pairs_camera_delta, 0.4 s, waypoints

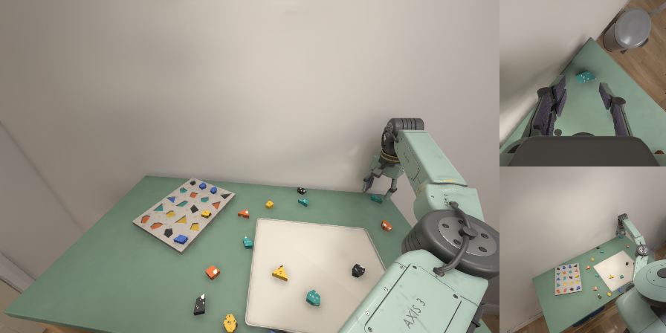R 471 88 673, 12 79 60, 56 45 -70, 58. Base. Camera 492, 0 -84 -54

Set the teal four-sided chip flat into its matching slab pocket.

position x=+9 y=+6 z=+3 rotation rx=+0.2 ry=+0.5 rz=-0.4 | base forward=+0 left=+0 turn_left=+0.0
